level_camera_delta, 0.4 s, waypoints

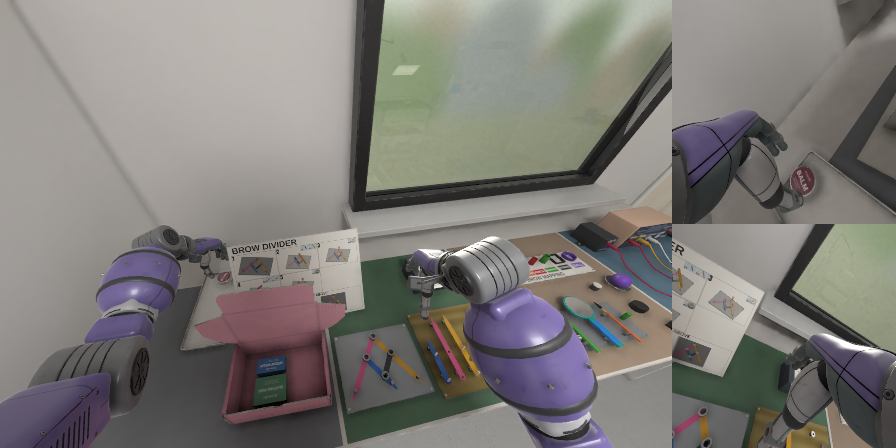R 180 424 291, 0 100 0, 3 0 100, 96, tips 15 -12 123, 21 106 124, 4 106 125, -13 107 122. L -376 558 469, 0 100 0, -20 0 -98, 59, tips 15 -10 124, 21 -84 125, 4 -84 125, -13 -84 122. Base. Camera 635, 0 64 77, 100 0 0

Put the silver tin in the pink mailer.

R500500500 L502548495500500500501t500500500i500500500m500500500r500500500 B500500500
